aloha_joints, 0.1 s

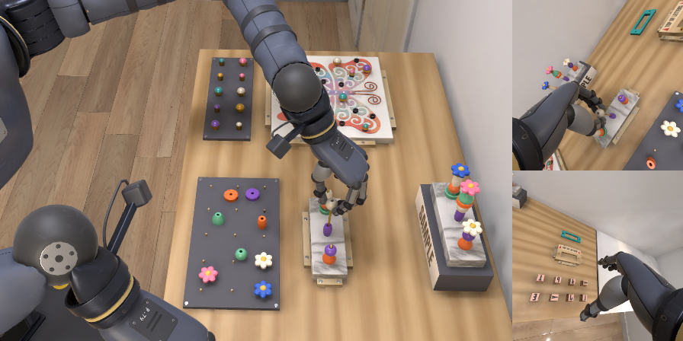R joints 96 45 -75 102 -113 87 -125, 587 -185 243, 0 0 -100, 100 0 0, 96, tips 15 -12 123, 21 106 124, 4 106 125, -13 107 122, -28 104 102. L joints 103 45 -110 91 75 -57 51, 627 232 101, -11 0 -99, -99 3 11, 13, tips 15 -32 124, 24 -59 125, 6 -60 125, -10 -42 56, -22 -42 51. Torso joints 620. Camera 782 -426 890, -28 62 -73, 91 41 0
[1.797, 0.793, -1.919, 1.596, 1.315, -1.002, 0.891, 0.13, 0.015, -0.032, 0.124, 0.024, -0.059, 0.125, 0.006, -0.060, 0.125, -0.010, -0.042, 0.056, -0.022, -0.042, 0.051, 1.673, 0.783, -1.315, 1.787, -1.968, 1.517, -2.177, 1.00, 0.015, -0.012, 0.123, 0.021, 0.106, 0.124, 0.004, 0.106, 0.125, -0.013, 0.107, 0.122, -0.028, 0.104, 0.102, 0.620]

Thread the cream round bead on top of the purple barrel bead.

[1.774, 0.791, -1.923, 1.595, 1.293, -0.984, 0.904, 0.00, 0.016, -0.042, 0.121, 0.023, -0.053, 0.124, 0.006, -0.056, 0.123, -0.011, -0.042, 0.056, -0.021, -0.041, 0.051, 1.673, 0.783, -1.315, 1.787, -1.969, 1.517, -2.176, 1.00, 0.015, -0.012, 0.123, 0.021, 0.106, 0.124, 0.004, 0.106, 0.125, -0.013, 0.107, 0.122, -0.028, 0.104, 0.102, 0.620]
